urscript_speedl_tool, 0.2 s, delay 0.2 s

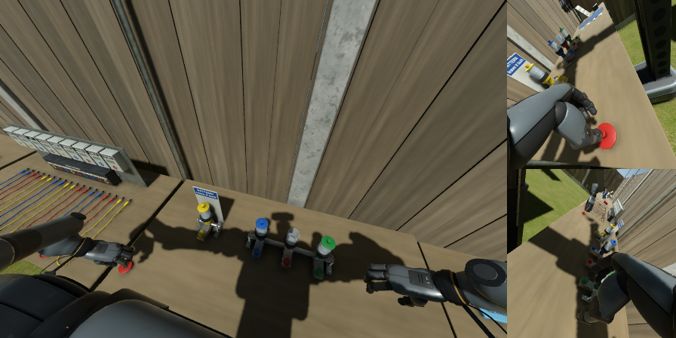R 372 577 107, 0 100 1, -90 0 45, 62, tips 16 7 124, 27 86 125, 6 86 124, -16 86 121. L -540 746 238, -1 100 0, -99 -1 -12, 28, tips 17 -24 124, 25 -68 124, 6 -69 124, -15 -69 121. Base. Camera 813, 0 68 73, 100 0 0

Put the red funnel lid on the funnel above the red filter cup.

speedl(in_tool([0.000, 0.000, 0.000, 0.00, 0.00, 0.00]), a=5) # right
rq_move(90) # right
set_thumb([0.000, 0.000, 0.000]) # right
set_index([0.000, 0.000, 0.000]) # right
set_middle([0.000, 0.000, 0.000]) # right
set_ring([0.000, 0.000, 0.000]) # right
speedl(in_tool([0.001, 0.004, 0.002, 0.00, 0.00, 0.00]), a=5) # left
rq_move(180) # left
set_thumb([0.000, 0.000, 0.000]) # left
set_index([0.000, 0.000, 0.000]) # left
set_middle([0.000, 0.000, 0.000]) # left
set_ring([0.000, 0.000, 0.000]) # left
set_base([0.000, 0.000, 0.00])
